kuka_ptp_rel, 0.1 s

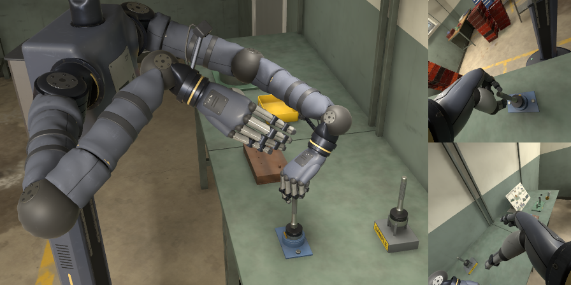R joints 73 70 -45 138 -130 87 -54, 510 -252 505, 63 50 -60, 64 -76 3, 96, tips 15 -12 123, 21 106 124, 4 106 125, -13 107 122, -28 104 102. L joints 70 4 -79 46 106 -88 -100, 539 -16 153, 0 1 -100, 74 67 1, 10, tips 15 -29 124, 15 -65 125, 7 -43 69, -10 -41 63, -22 -40 57. Torso joints 862. Base. Camera 634 -1154 1023, -21 82 -53, 97 22 -5

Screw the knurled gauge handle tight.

R: PTP_REL {A1 -0.20, A2 0.41, A3 0.09, A4 -0.02, A5 0.11, A6 -0.45, A7 -0.06}
L: PTP_REL {A1 -1.22, A2 3.81, A3 0.41, A4 6.85, A5 -2.55, A6 7.04, A7 12.67}
L: GRIP(10.3)
L: SET_ring({ring_x 0.1, ring_y 0.0, ring_z 1.7})
